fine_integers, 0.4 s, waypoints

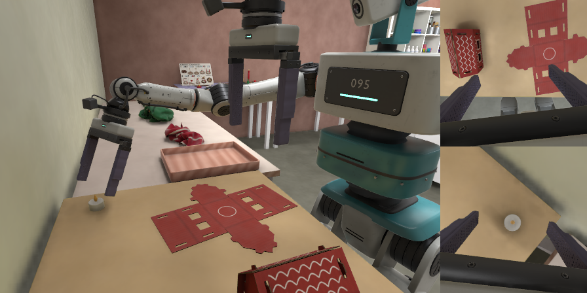R 738 -294 69, 40 18 -90, 41 -91 0, 128. L 473 31 268, 0 0 -100, 0 -100 0, 128. Base. Camera 757 412 394, -46 -83 -33, -88 48 1
73803,-29424,6935,-29079,-6195,-6662,12800,47318,3125,26839,31416,-1,-2,12800,0,0,0

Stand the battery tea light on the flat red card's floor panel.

73931,-29322,3008,-29072,-6200,-6667,8800,47323,3134,26840,31415,0,-1,12800,-24,0,1
